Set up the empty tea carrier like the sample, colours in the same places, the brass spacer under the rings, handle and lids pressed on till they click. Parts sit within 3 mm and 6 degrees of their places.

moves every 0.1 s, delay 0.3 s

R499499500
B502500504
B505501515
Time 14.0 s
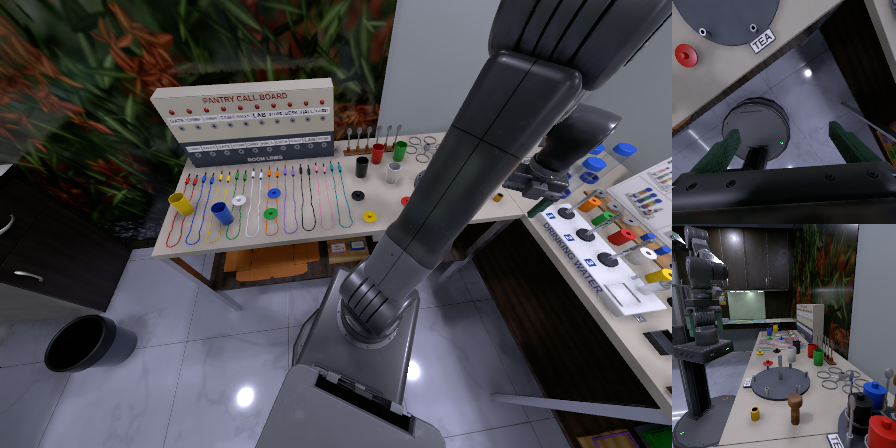C555 R614620347500600500593500463110e546510310

R499500500 B511502530
B516502544
B520503555
B523504564
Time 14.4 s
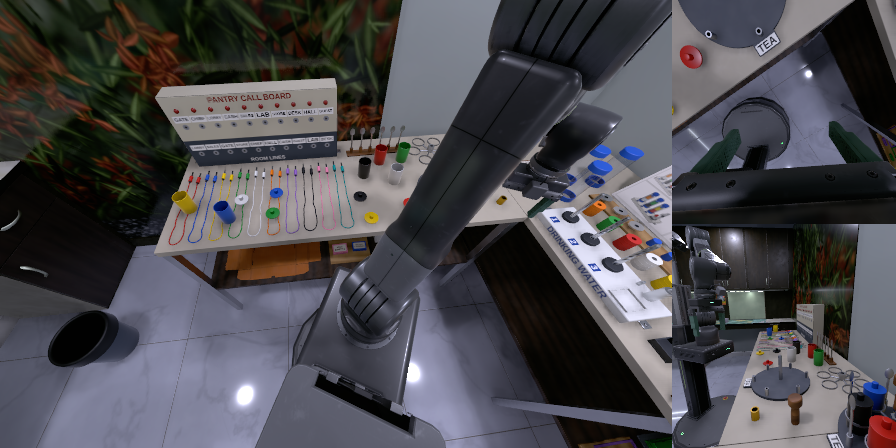C555 R614620347500600500593500463110e546510310

B525504569
B526504572
B526504571
B524504566
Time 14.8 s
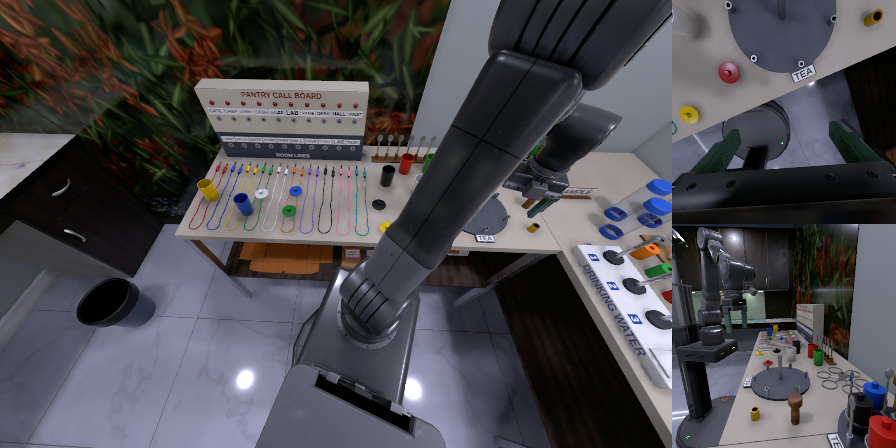C555 R614620347500600500593500463110e547510308

B521504558
B517503548
B513502536
B508501522
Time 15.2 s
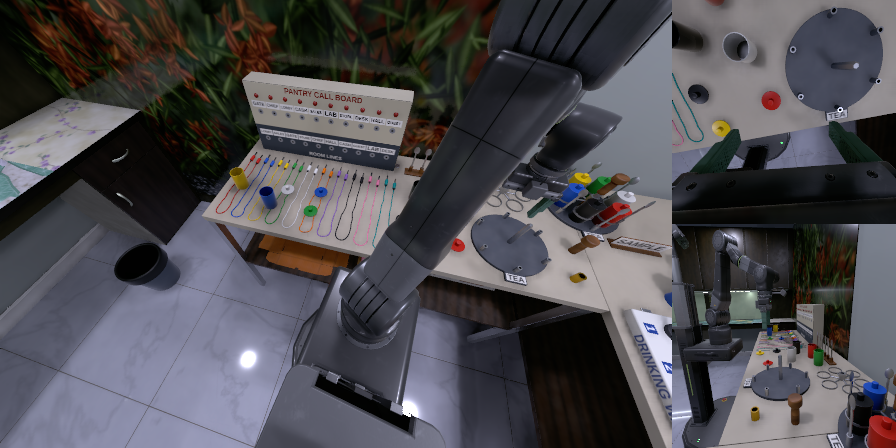C555 R614620347500600500593500463110e546510308

hold
hold
hold
hold
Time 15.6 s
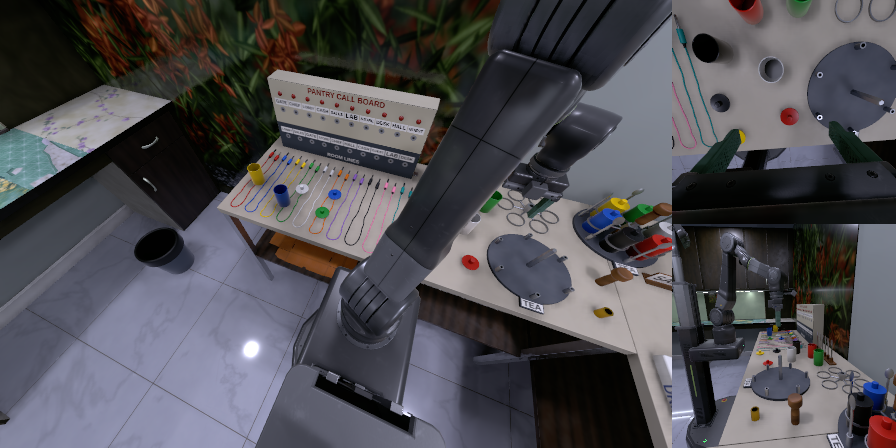C555 R614620347500600500593500463110e546510310

hold
hold
hold
R507503493499498500460
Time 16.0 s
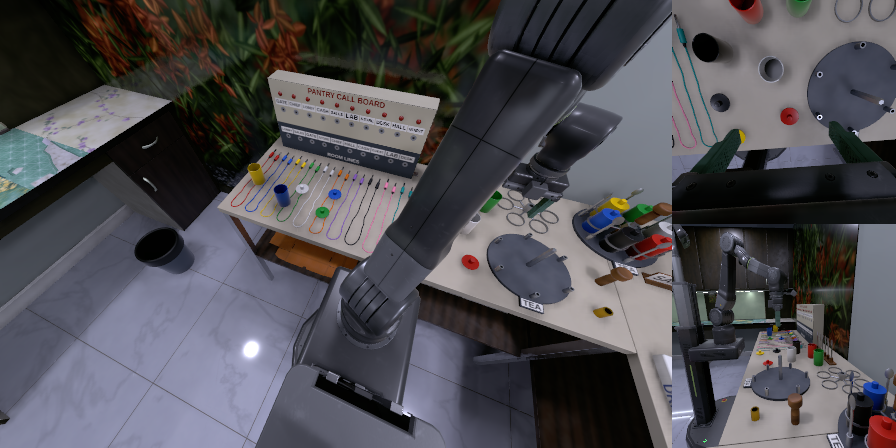C555 R614620347500600500593500463110e546510310

R517508486497495501460
R528514479495493502460
R535517474494491502500
R538518471493490501460
R539518470493489501461
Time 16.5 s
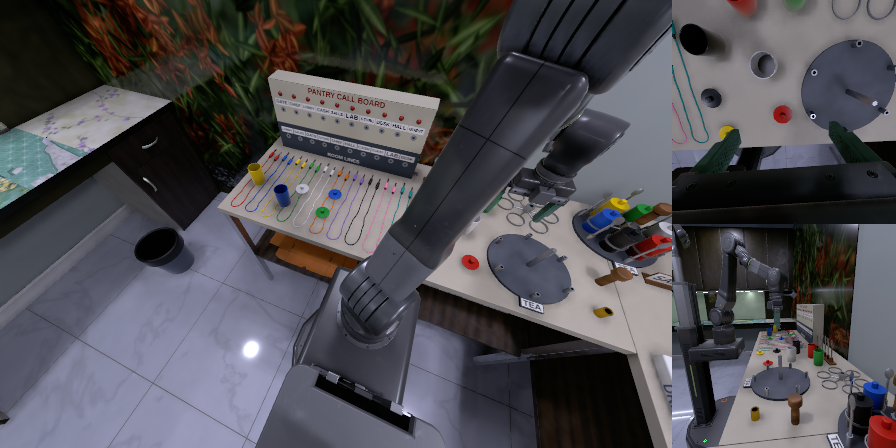C555 R619623343499600497595500468110e550511311

R540519469493489501500
R540519469492490500500
R540519469492490500500
R540518470493489500500
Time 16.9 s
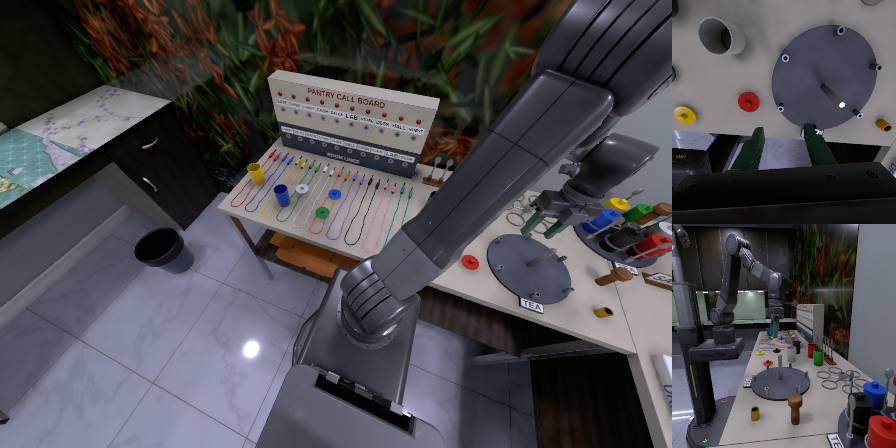C555 R634630332497599488598501481048e564518315

R541518470493489499500
R541518470492489498500
R540518469492489498500
R541518470493489499500
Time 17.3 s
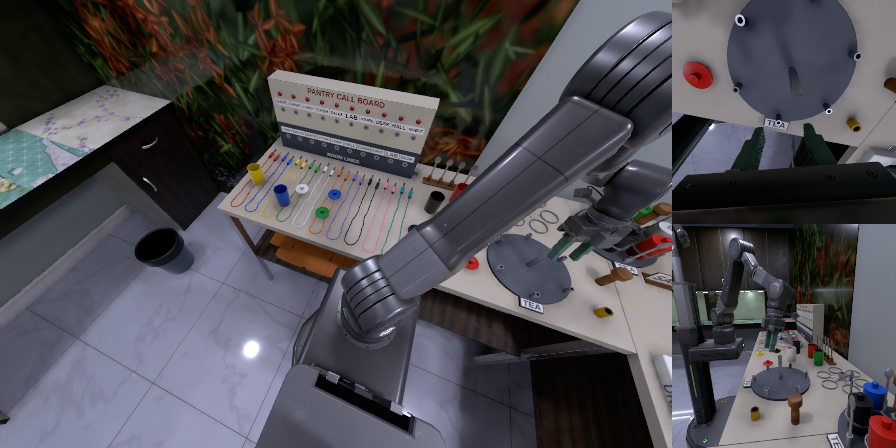C555 R654639317499597476600501499048e580527316

R541518470493489498500
R541518470493490498500
R539517472493490497500
R536515475494490497500
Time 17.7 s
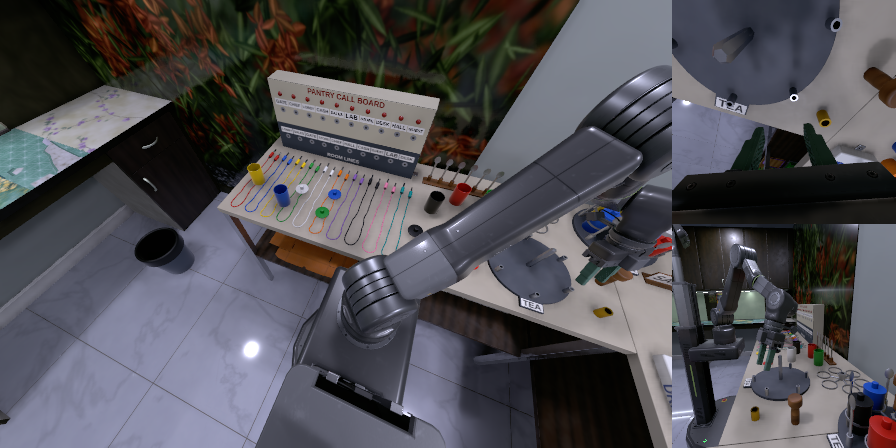C555 R672648304504594465599501515048e593539314

R527511481495493498500
R518507487497495498500
R508502494
R501499498499499499500
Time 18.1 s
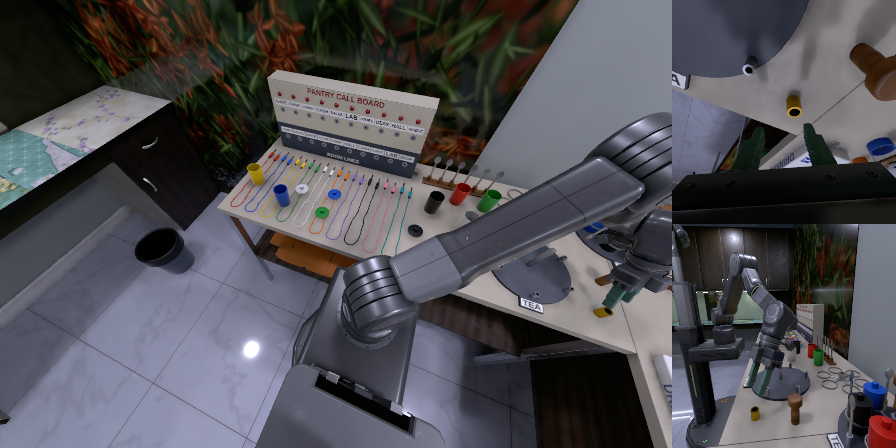C555 R687655293511590459596501528048e604551311

hold
hold
hold
hold
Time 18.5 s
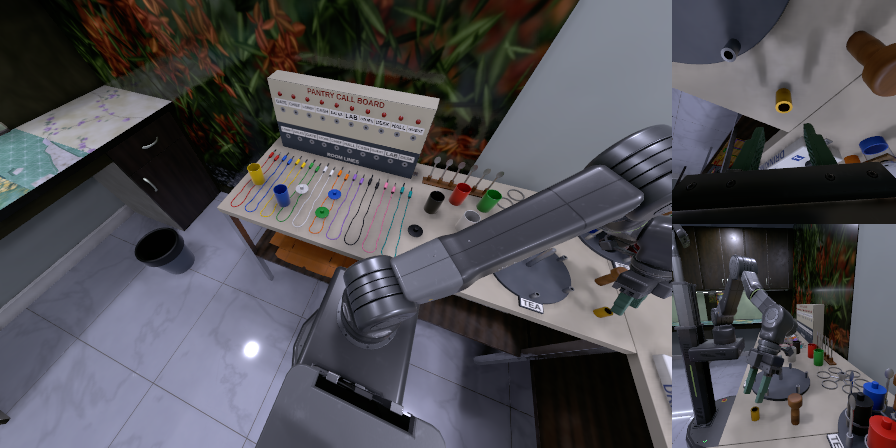C555 R692657290515589456595500532048e607554310

hold
R498498499
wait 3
R499507500
R500516500
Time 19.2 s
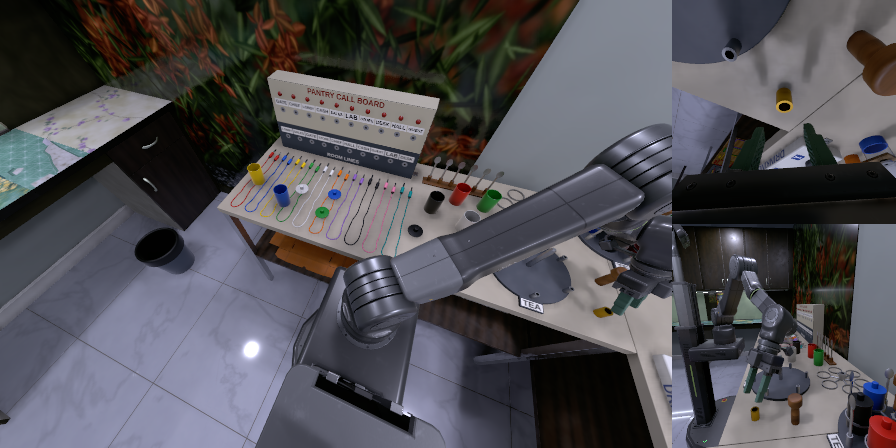C555 R692657290515589456595500532048e607554310

R500524501
R500526500
R499522500
R499514500
R499506500
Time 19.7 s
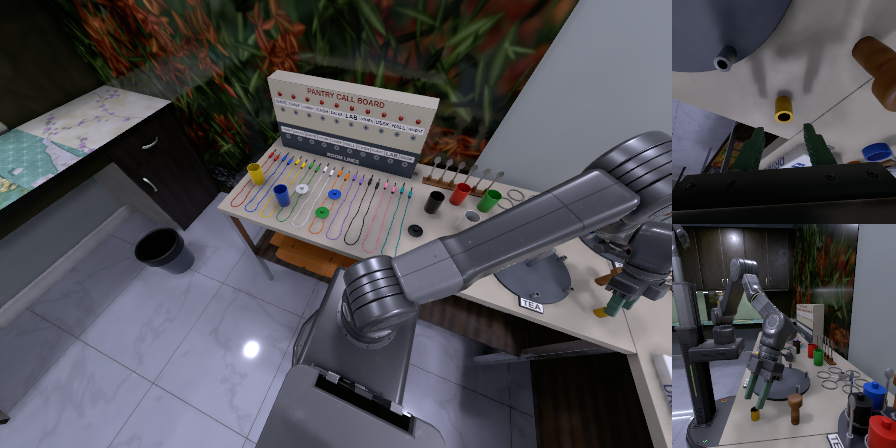C555 R692663290515589456595500532048e609558311

hold
R499499499
R499499499500500500468
hold
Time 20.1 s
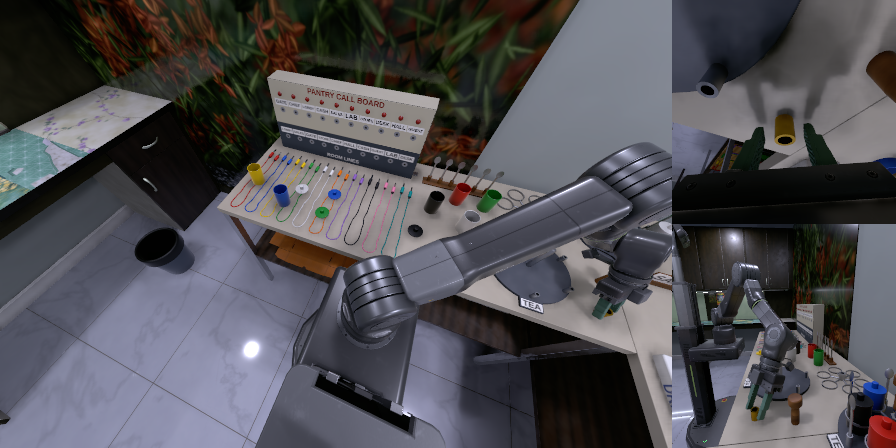C555 R692670290515589456595500532048e611562311

hold
hold
hold
hold
R499499500500500500491
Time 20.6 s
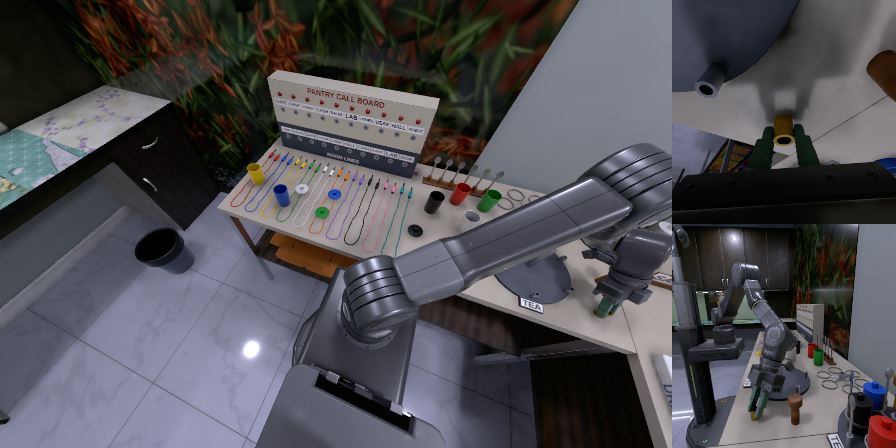C555 R692670290514589456595500532024e611562311

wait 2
R498489500
R497478501501501499500
R490470509501504499500
R480468518500506500500
R473467528499508501500
R468469533500509501500
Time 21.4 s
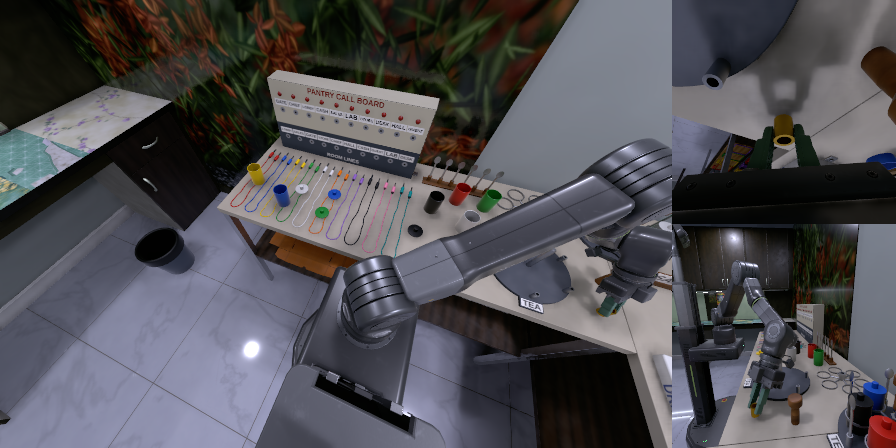C555 R692666290515589456595500531024e610559311

R466470535500509500500
R464471535500510500500
R464471536500510501500
R465471535500509501500
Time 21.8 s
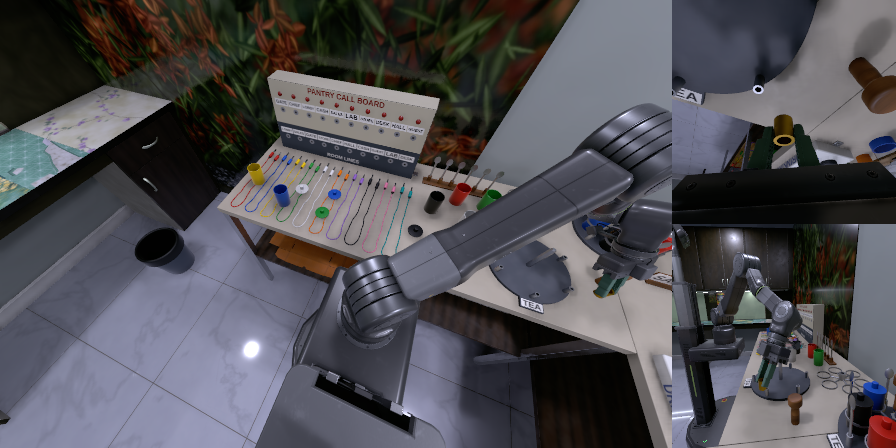C555 R681653301510589455598500521024e601549316

R467474534500509500500
R469479531500508500500
R477489522500506501500
R486498513500504501500
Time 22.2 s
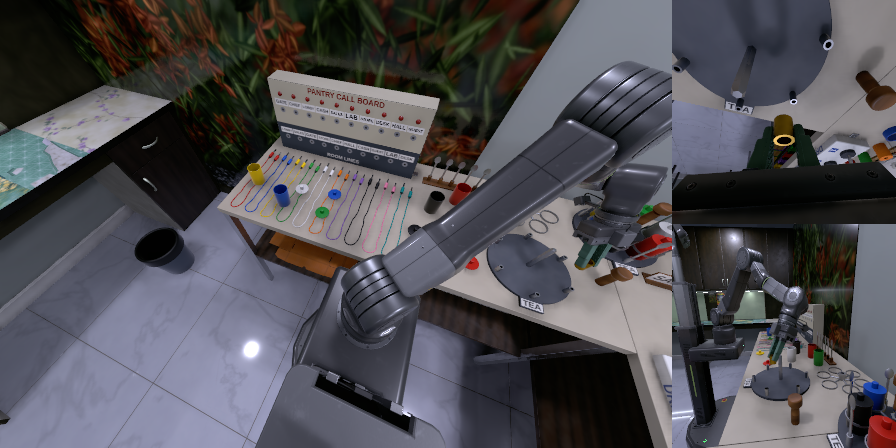C555 R667640317503589454600500507024e590539323

R494502506
hold
hold
hold
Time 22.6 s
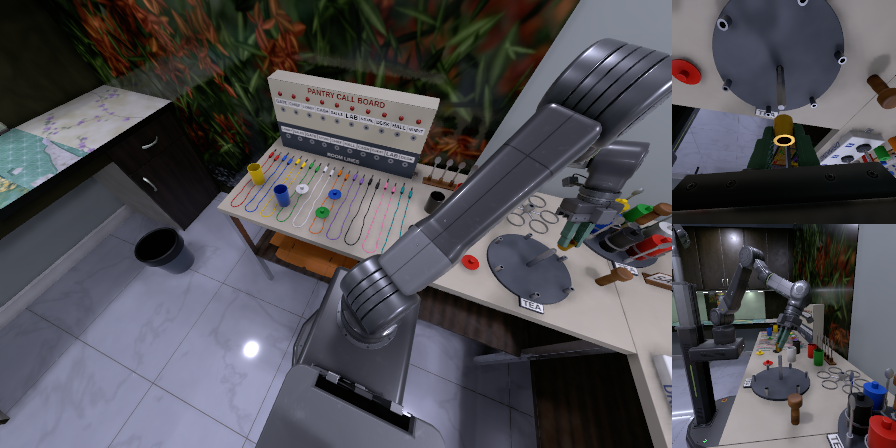C555 R657635327499588453600500498024e584536327

R499507499
R499514499
R499515499
R499513499
R498512499
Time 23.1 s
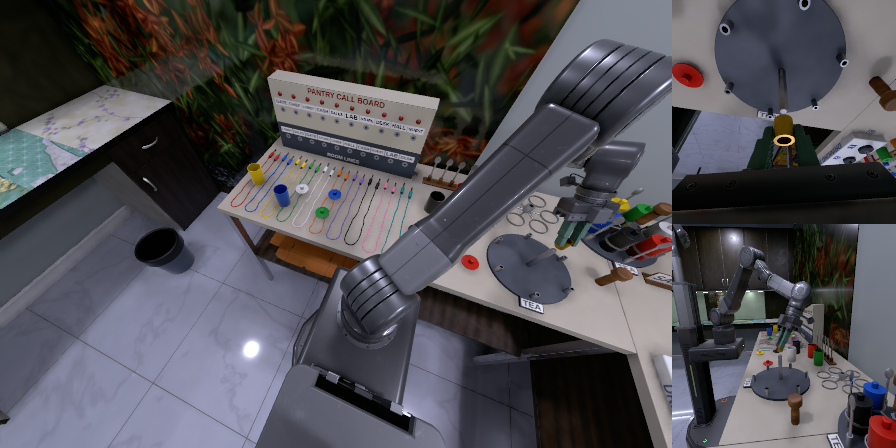C555 R657637328498589454600501498024e585537328

R498512500
R499514500
R499519499
R499528499
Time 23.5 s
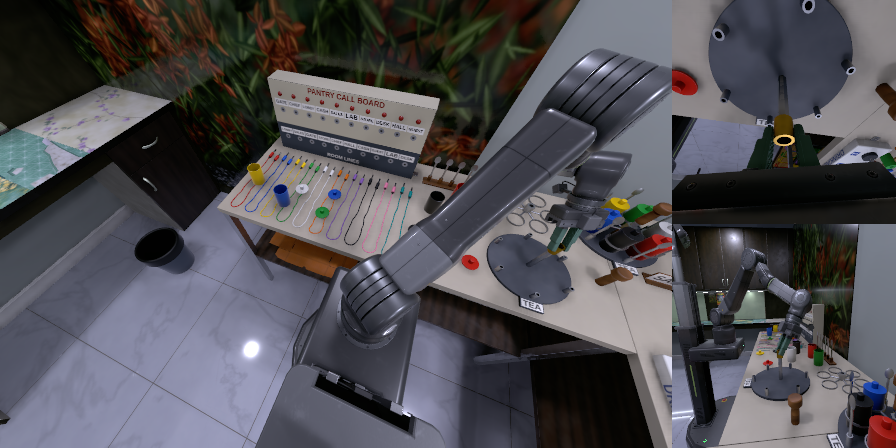C555 R657644327498588453600501498024e587539329

R499535500
R499536500
R498532500
R498522499
